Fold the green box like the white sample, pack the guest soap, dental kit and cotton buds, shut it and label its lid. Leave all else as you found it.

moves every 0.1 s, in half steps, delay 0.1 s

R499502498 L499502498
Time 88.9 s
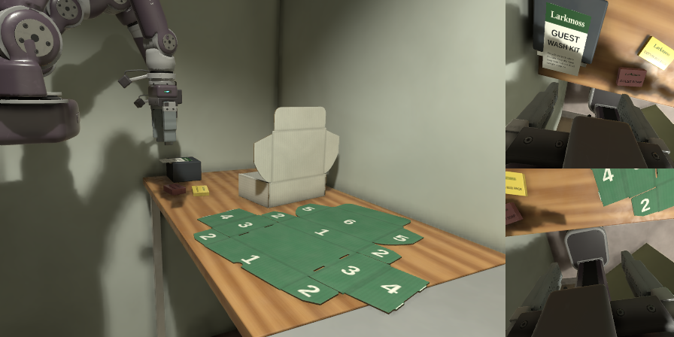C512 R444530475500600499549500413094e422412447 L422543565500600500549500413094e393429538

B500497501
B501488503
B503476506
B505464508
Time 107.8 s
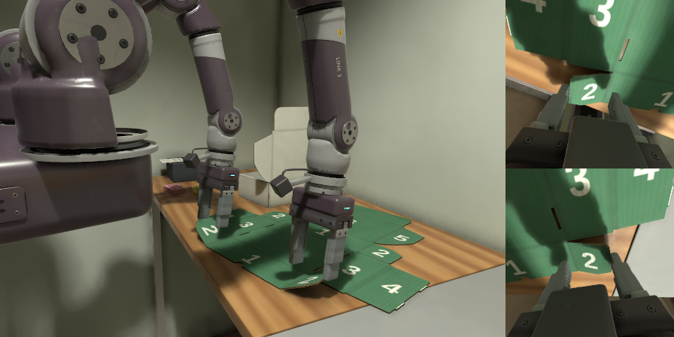C512 R526572386489599490565500424063e513451378 L479571441488599490566501425063e462451438

R516520479512500510500 L484516521488500490500
R520542477515500514500 L480542523484498487500
R510550488514502512500 L488552511486498488500
R495536504510502507500 L502536497491500492500
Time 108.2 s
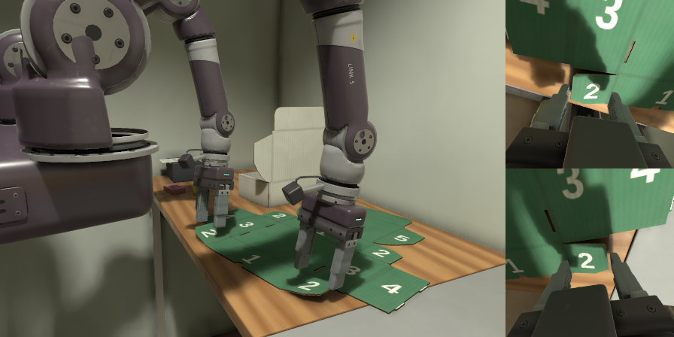C512 R528577383481598498564511424062e517453374 L477575444495598482566489425062e459453443

R486516515503500502500 L513514484
R487502513 L510502485
hold
R491504503
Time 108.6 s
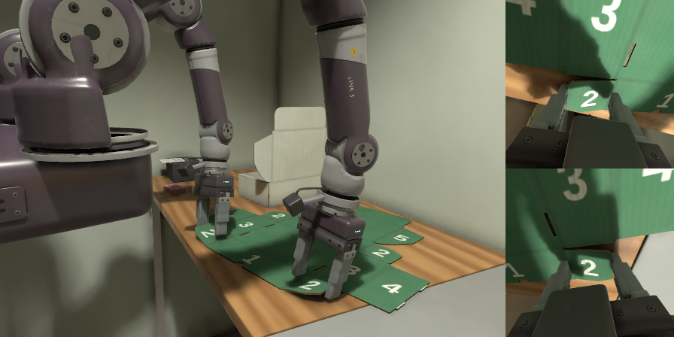C512 R527579385480598500564513424064e519457374 L478578443496598480565487425064e460457444

hold
hold
R474502481503504502500 L490500479499502497500
R457500460503506502500 L476498463499504497500
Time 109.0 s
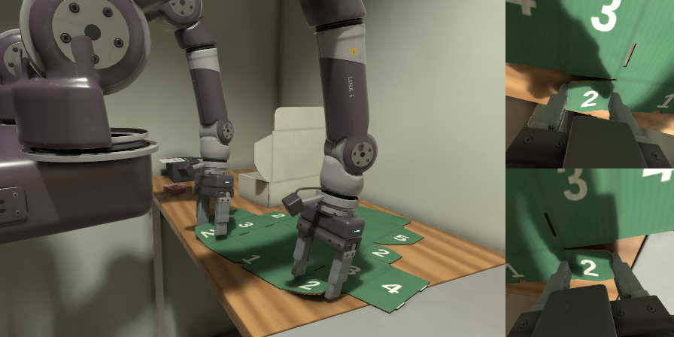C512 R527580384480598500564513424064e519457374 L478578442496598480565487425064e460457444

R447500449502508501500 L470498454499506497500
R447502449501508503500 L470500454498506499500
R449504450501506503500 L469502456498506499500
R451500454502506504500 L472498458497504498500
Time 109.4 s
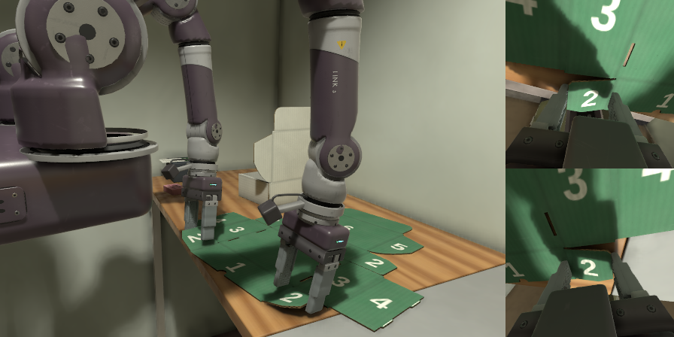C512 R517579374480598501560513421063e518454369 L471578434496598481562487422063e459455440

R463482476511506509500 L487482465487502491500
R476464501520504518500 L503464473477500485500
R476458522521502519500 L517458473476498482500
R470460535517502514493 L527460465483498486493
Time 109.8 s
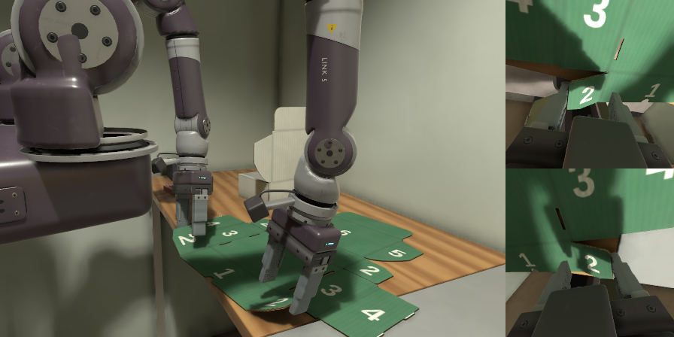C512 R511574370473596510556524421063e516451361 L469572428502596471559476423063e453451437

R462464551 L539464451
R452474562500500500487 L545472439501500503488
R449504564495500497500 L545502434506500506500
R453536560493500496500 L544536440505500503500
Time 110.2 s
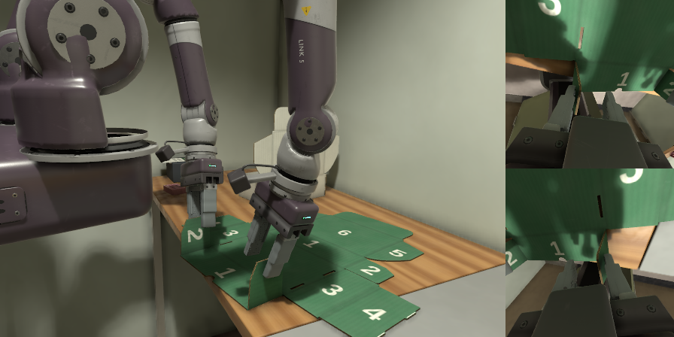C512 R503567381471595514555528422044e509445365 L477566417504595468559472424044e452446431

R465556546 L533558457502500501500
R477560528 L519560474500500500500
R493524507500500500500 L504526493502500501500
R507482490498500496500 L492482509504500501503
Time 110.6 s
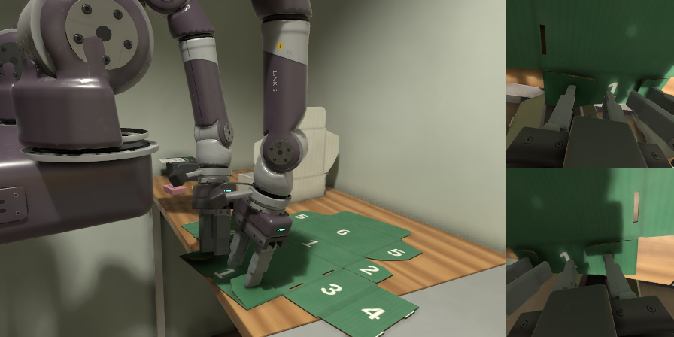C512 R497577389472595511556525421044e504453376 L483576408502595470559475424044e461455423

R496506499500500500500 L499504497498500499500
L503518492
hold
hold
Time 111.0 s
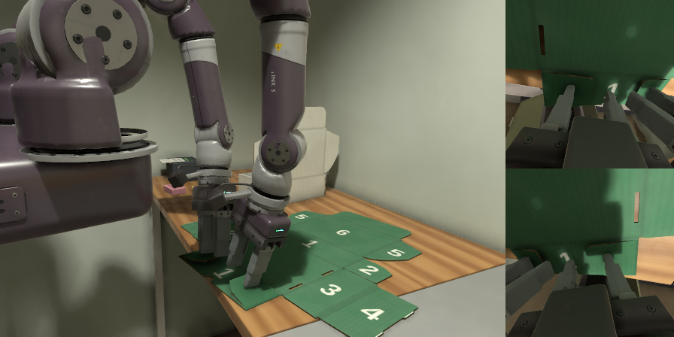C512 R497577389473596511556525421044e504454376 L483576408502595470559475424047e461456423

hold
hold
R507490497 L499492504503500499497
R515478491498498499503 L498480511504500501500
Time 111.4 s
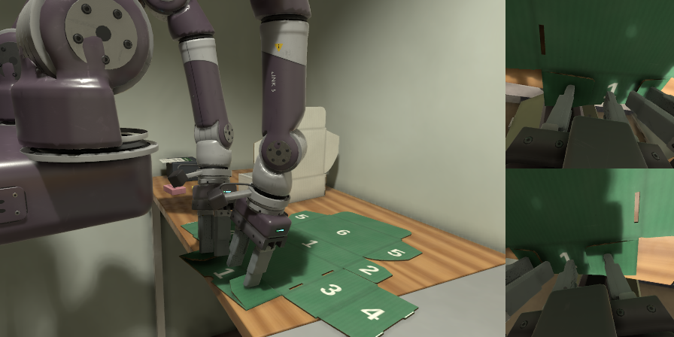C512 R497577389472596511556525421044e504454376 L483575409502595470559475424047e461455423

R525464473493498493503 L484466525507500504500
R533458457488498490507 L468458541512500510510
R537466447483498486500 L459464552517502514500
R539474444478498486508 L458472554521502516508
